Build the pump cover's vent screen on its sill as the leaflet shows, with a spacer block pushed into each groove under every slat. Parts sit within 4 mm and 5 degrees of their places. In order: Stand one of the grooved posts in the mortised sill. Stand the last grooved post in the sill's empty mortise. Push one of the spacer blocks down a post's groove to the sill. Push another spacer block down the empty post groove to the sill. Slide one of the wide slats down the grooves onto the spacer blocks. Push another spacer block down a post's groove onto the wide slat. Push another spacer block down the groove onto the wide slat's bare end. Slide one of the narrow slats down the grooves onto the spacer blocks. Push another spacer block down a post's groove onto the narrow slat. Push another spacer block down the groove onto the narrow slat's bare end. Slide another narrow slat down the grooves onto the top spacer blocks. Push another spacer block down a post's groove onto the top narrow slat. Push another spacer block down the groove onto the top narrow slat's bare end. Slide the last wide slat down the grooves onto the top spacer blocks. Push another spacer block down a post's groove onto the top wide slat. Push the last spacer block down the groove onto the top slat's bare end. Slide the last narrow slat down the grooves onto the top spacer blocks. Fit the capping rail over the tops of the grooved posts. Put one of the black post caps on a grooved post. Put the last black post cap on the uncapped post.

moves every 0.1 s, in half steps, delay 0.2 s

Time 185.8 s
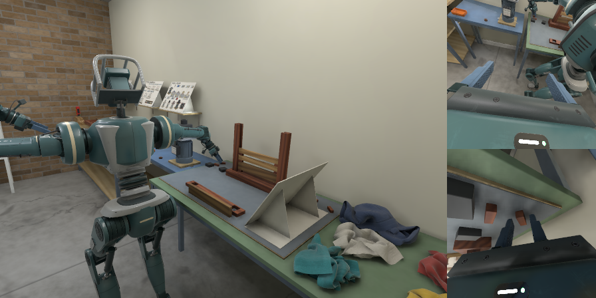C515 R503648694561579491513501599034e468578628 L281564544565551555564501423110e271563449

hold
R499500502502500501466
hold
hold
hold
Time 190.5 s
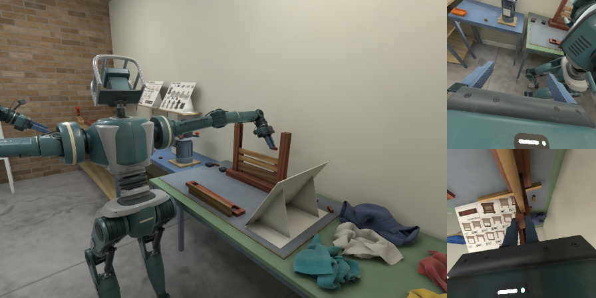C515 R575586583541579455574500568015e495544560 L281564544565551555564501423110e271563449

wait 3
R506510495500510500500
R511520491500518500500
R515528492500524500500
R517528493500524500500
R515526492500524500500
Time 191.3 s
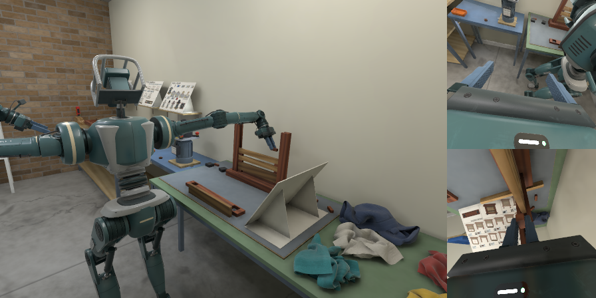C515 R576588582538579452578500562015e496546564 L281564544565551555564501423110e271563449

R513524492498520499500
R514520490498512499500
R514514488
R511508493
R507504498
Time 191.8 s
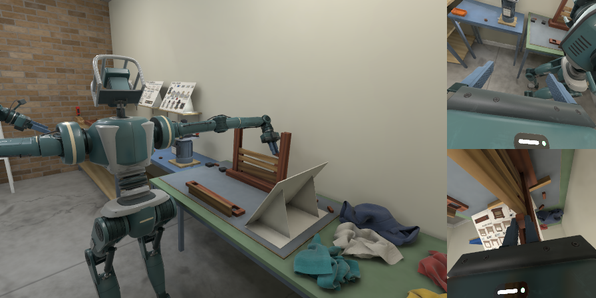C515 R580595580528579445589501546015e497555578 L281564544565551555564501423110e271563449

R505502504500496500500
R506502502500490500500
R504502495500480500500
R502502488500470500500
R498502485502470501500e500482412
